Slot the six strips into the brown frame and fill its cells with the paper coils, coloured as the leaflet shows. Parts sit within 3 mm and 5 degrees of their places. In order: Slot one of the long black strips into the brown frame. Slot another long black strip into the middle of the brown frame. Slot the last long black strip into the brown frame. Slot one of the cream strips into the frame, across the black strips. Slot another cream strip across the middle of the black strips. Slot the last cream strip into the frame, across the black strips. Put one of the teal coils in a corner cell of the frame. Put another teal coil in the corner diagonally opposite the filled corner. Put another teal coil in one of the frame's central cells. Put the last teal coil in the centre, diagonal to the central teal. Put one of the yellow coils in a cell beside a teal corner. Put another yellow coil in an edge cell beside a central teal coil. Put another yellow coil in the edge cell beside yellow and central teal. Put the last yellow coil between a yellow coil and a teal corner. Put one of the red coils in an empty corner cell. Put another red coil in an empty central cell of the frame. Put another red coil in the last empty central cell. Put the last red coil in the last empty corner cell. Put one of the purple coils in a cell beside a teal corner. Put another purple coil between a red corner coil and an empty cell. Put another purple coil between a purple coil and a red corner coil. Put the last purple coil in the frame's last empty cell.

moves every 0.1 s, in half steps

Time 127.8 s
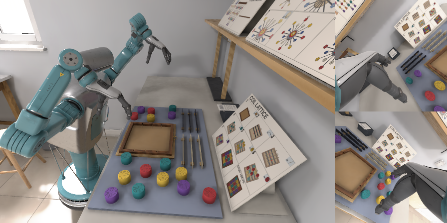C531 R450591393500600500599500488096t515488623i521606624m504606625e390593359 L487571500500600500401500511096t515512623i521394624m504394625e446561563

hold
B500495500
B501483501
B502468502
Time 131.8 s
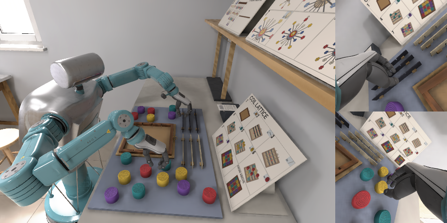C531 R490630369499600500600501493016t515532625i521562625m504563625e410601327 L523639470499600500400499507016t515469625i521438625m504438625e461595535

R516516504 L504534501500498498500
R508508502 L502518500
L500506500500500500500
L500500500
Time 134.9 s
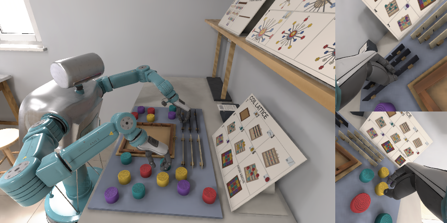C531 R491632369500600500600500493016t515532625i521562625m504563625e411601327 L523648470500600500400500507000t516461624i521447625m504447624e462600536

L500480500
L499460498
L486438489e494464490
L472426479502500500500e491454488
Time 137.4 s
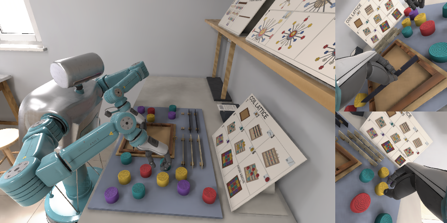C531 R491632369500600500600500493016t515532625i521562625m504563625e411601327 L463641429496600499401496510000t515460625i521447625m505447624e459584502

L501512504
L501510502
R500500500
hold
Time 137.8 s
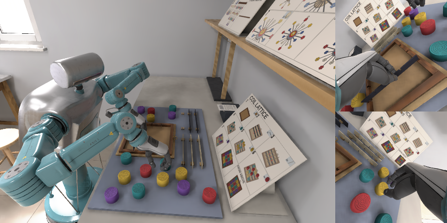C531 R491632369500600500600500493016t515532625i521562625m504563625e411601327 L463643429496600498401496510000t515460625i521447625m505447624e460586503

hold
L499500498
L499504498499500498500
L500510500
L500516500500500500500
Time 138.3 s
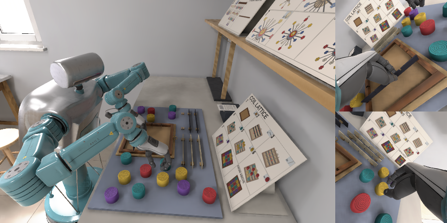C531 R491632369500600500600500493016t515532625i521562625m504563625e411601327 L463644429497600497401497510000t515460625i521447625m505447624e460586503

L500518500
L500516500
L500510500
L500504500
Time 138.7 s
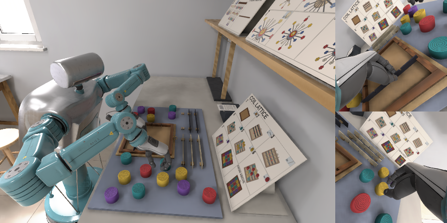C531 R491632369500600500600500493016t515532625i521562625m504563625e411601327 L463647429496600497401497510000t515460625i521447625m505447624e461588503

hold
hold
Lt499499500i500503499m500501500
Lt499500500i500501500m500501500
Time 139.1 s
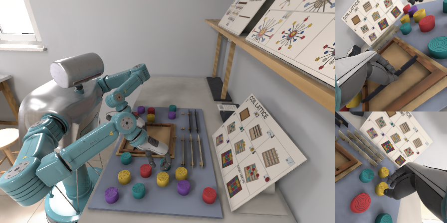C531 R491632369500600500600500493016t515532625i521562625m504563625e411601327 L463647429496600497401497510000t515461625i522447625m505447624e461588503

Lt500501500i500499500m500499500
Li500498500m500498500
Lt500501500i500497500m500497500
Lt500502500i500497500m500497500
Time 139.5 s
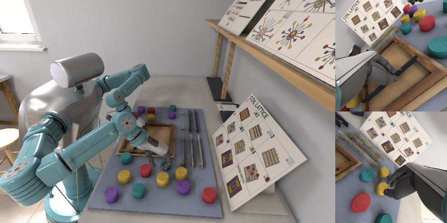C531 R491632369500600500600500493016t515532625i521562625m504563625e411601327 L463647429496600497401497510003t515463625i522445625m505445624e461588503

Lt500506499i500494500m500494500
L500496500m500495501
L500480500i500496500m500496501e494484501
L503460503t500502500e490472508
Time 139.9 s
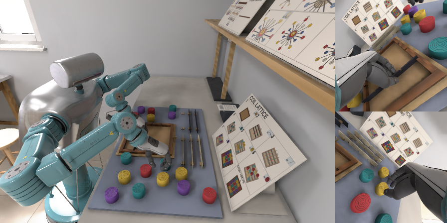C531 R491632369500600500600500493016t515532625i521562625m504563625e411601327 L463645429496600497401497510014t515468624i522439625m505439625e461587503

L523444514
L549440528500498498500
L574460542
L589486552
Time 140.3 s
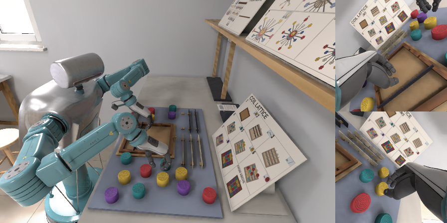C531 R491631369500600500600500493016t515532625i521562625m504563625e411601327 L472634434497600497400498509015t515469624i522438625m505438625e460583511

L595500557502498500500
L597502558502498499500
L598500556e500512551
L598500556501500496500
